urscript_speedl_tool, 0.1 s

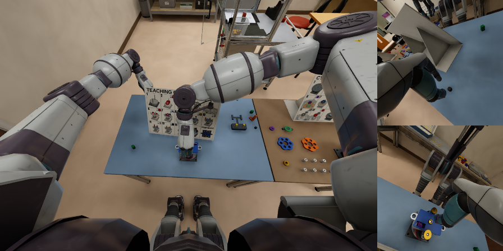R -3 576 212, 0 100 1, -12 1 -99, 29, tips 22 33 153, 34 82 154, 9 82 154. L -277 676 629, 1 100 0, -73 1 68, 15, tips 21 -33 153, 23 -83 155, 9 -54 93. Base. Head 0 60. Camera 748, 0 87 50, 100 0 0

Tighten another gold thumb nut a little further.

speedl(in_tool([-0.003, 0.030, 0.016, 0.06, -0.01, -0.68]), a=5) # right
rq_move(194) # right
set_thumb([0.000, 0.000, 0.000]) # right
set_index([0.000, 0.000, 0.000]) # right
set_middle([0.000, 0.000, 0.000]) # right
speedl(in_tool([0.000, 0.000, 0.000, 0.00, 0.00, 0.00]), a=5) # left
rq_move(223) # left
set_thumb([0.000, 0.000, 0.000]) # left
set_index([0.000, 0.000, 0.000]) # left
set_middle([0.000, 0.000, 0.000]) # left
set_base([0.000, 0.000, 0.00])
set_head([0.00, 0.00])
